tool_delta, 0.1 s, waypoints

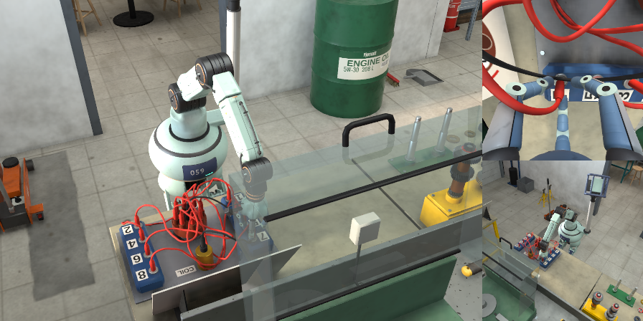R 4 1180 1171, -7 100 0, 10 1 99, 32, tips 0 -24 147, 20 12 147, -21 12 147. Base. Camera 1280, -2 60 80, 100 3 0

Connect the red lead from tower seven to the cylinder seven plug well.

R500500500499496502501t500500500i500500500m499500500 B500500500
